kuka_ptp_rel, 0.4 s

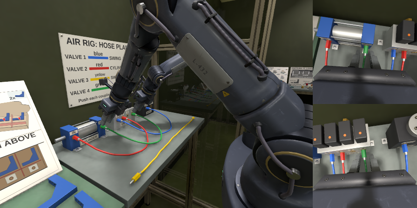R joints -8 45 14 87 109 -40 67, 637 -87 82, 56 -4 -83, -6 -100 0, 25. L joints -6 43 12 88 113 -36 62, 638 119 83, 56 3 -83, 5 -100 -1, 25. Torso joints 487. Base. Camera 140 531 320, 50 -83 -26, -85 -52 1

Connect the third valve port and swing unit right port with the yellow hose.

R: PTP_REL {A1 -3.38, A2 -5.12, A3 -3.89, A4 6.55, A5 -0.55, A6 -5.44, A7 15.49}
L: PTP_REL {A1 -6.20, A2 -4.16, A3 -5.07, A4 6.40, A5 -1.99, A6 -6.12, A7 19.37}
